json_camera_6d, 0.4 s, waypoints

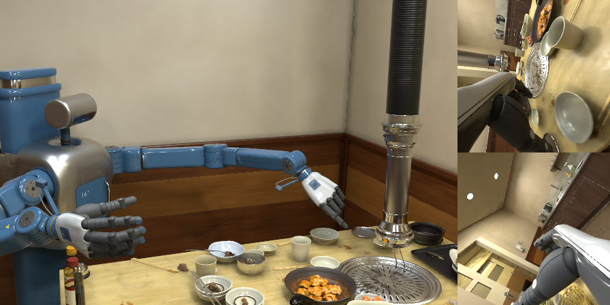R -235 146 1239, 95 -23 20, 26 25 -93, 136, tips 21 -16 175, 30 148 177, 6 149 178, -18 150 173, -40 147 146. L 423 259 2007, 61 72 33, -24 -23 94, 84, tips 21 6 177, 21 -138 178, 9 -62 105, -14 -57 94, -30 -56 84. Camera 1568, 1 -97 -25
{"right": {"position": [-0.235, 0.146, 1.239], "rotation": [-0.165, -0.942, -0.293, 0.255, 0.247, -0.935], "gripper": 0.136, "thumb": [0.021, -0.016, 0.175], "index": [0.030, 0.148, 0.177], "middle": [0.006, 0.149, 0.178], "ring": [-0.018, 0.150, 0.173], "little": [-0.040, 0.147, 0.146]}, "left": {"position": [0.423, 0.259, 2.007], "rotation": [-0.756, 0.653, -0.039, -0.243, -0.225, 0.943], "gripper": 0.084, "thumb": [0.021, 0.006, 0.177], "index": [0.021, -0.138, 0.178], "middle": [0.009, -0.062, 0.105], "ring": [-0.014, -0.057, 0.094], "little": [-0.030, -0.056, 0.084]}}

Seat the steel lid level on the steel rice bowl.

{"right": {"position": [-0.235, 0.146, 1.239], "rotation": [-0.165, -0.941, -0.294, 0.256, 0.247, -0.935], "gripper": 0.136, "thumb": [0.021, -0.015, 0.175], "index": [0.030, 0.148, 0.177], "middle": [0.006, 0.149, 0.178], "ring": [-0.018, 0.150, 0.173], "little": [-0.040, 0.147, 0.146]}, "left": {"position": [0.535, 0.265, 2.099], "rotation": [-0.556, 0.831, 0.009, -0.295, -0.207, 0.933], "gripper": 0.085, "thumb": [0.021, 0.006, 0.177], "index": [0.021, -0.139, 0.178], "middle": [0.008, -0.062, 0.105], "ring": [-0.014, -0.058, 0.093], "little": [-0.030, -0.056, 0.084]}}
